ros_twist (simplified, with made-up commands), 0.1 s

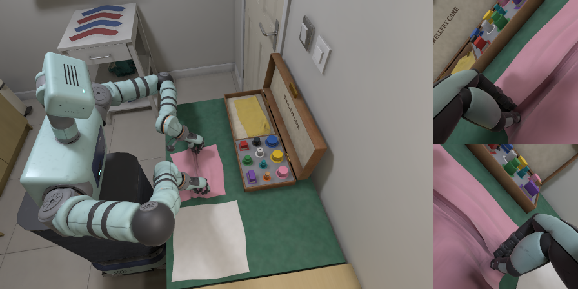R 474 -98 14, 2 0 -100, 100 -1 2, 3, tips 11 24 105, 16 35 103, 3 44 104. L 479 95 14, 0 0 -100, -100 1 0, 0, tips 13 -26 104, 17 -37 104, 4 -39 105. Base. Camera 536 -541 883, 2 60 -80, 99 -13 -7

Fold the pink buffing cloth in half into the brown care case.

right_twist: {linear: {x: -0.003, y: 0.005, z: 0.028}, angular: {x: 0.00, y: 0.00, z: 0.00}}
right_gripper: {position: 0.000}
right_thumb: {thumb_x: 0.000, thumb_y: 0.000, thumb_z: 0.000}
right_index: {index_x: 0.000, index_y: 0.000, index_z: 0.000}
right_middle: {middle_x: 0.000, middle_y: 0.000, middle_z: 0.000}
left_twist: {linear: {x: -0.002, y: 0.003, z: 0.026}, angular: {x: 0.00, y: 0.00, z: 0.00}}
left_gripper: {position: 0.000}
left_thumb: {thumb_x: 0.000, thumb_y: 0.000, thumb_z: 0.000}
left_index: {index_x: 0.000, index_y: 0.000, index_z: 0.000}
left_middle: {middle_x: 0.000, middle_y: 0.000, middle_z: 0.000}
cmd_vel: {linear: {x: 0.000, y: 0.000}, angular: {z: 0.00}}
